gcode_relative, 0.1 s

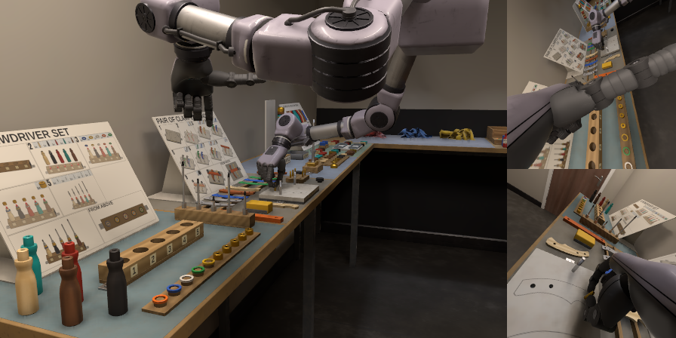R 464 -277 881, 0 0 -100, 30 95 0, 0, tips 16 35 109, 21 54 110, 5 45 63, -12 43 56, -28 40 51. L 390 329 1122, -9 15 -99, -49 85 17, 76, tips 122 -1 32, 30 -143 97, 5 -40 64, -11 -38 59, -27 -36 55. Base. Camera -4 1054 1196, 37 -91 -18, -93 -37 0

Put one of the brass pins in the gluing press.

T1 G91 G1 X0.0 Y0.0 Z0.0 A0.0 B0.0 C0.0 S9.4
T1 M100 (thumb) 0.1 -2.4 0.0
T1 M100 (index) 1.0 3.3 0.1
T1 M100 (middle) 0.0 -1.0 4.0
T1 M100 (ring) -0.1 -2.0 4.1
T1 M100 (little) -0.3 -1.5 3.5
T2 G91 G1 X0.0 Y0.0 Z0.0 A0.0 B0.0 C0.0 S75.3
